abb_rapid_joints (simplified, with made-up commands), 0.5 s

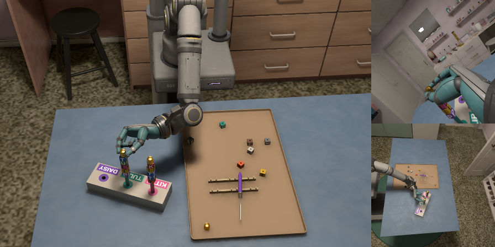R joints -4 42 -6 94 72 -67 49, 625 -184 1016, 91 -42 -4, -42 -91 1, 3, tips 11 28 104, 13 51 105, 6 37 54. Torso joints 515. Base. Camera 1356 -87 1852, -70 6 -71, 8 100 0
MoveAbsJ [-3.6,42.4,-6.0,94.3,71.7,-66.7,49.4], v10, fine, tool0;
g_MoveTo 3.3;
Set_thumb [11.2,27.9,103.8];
Set_index [13.0,50.8,105.2];
Set_middle [5.7,36.8,53.8];
Set_torso [514.8];
Set_base [0.0,0.0,0.0];

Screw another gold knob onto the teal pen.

MoveAbsJ [-3.5,39.6,-7.7,99.4,65.0,-62.2,54.4], v50, fine, tool0;
g_MoveTo 1.7;
Set_thumb [11.4,28.2,103.9];
Set_index [13.0,51.8,105.2];
Set_middle [5.7,36.7,53.1];
